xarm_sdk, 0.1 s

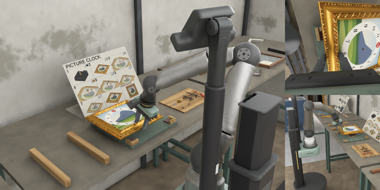R 400 -24 77, 34 -1 -94, 94 -2 34, 39. Base. Camera -457 782 764, 65 -63 -42, -70 -71 -3
arm.set_servo_cartesian([399.7, -24.3, 77.1, 160.1, 0.2, 89.0])
arm.set_gripper_position(300)
base.move(0.0, 0.0, 0.0)

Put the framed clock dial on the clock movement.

arm.set_servo_cartesian([399.0, -47.4, 73.1, 159.5, 0.3, 88.9])
arm.set_gripper_position(223)
base.move(0.0, 0.2, 0.0)
